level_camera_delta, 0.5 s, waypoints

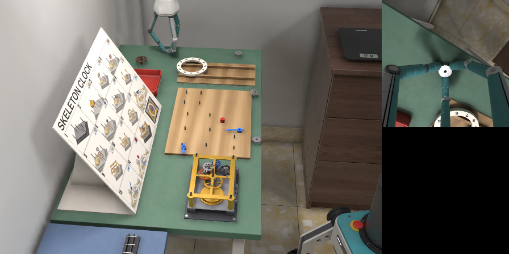R -93 934 1516, 0 100 0, 100 0 -9, 18, tips 0 -15 198, 13 7 199, -15 8 199. Base. Camera 946, -1 65 76, 100 2 0

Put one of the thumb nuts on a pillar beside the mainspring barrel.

R504478461500477500484t500517494i478488490m524486489 B500500500
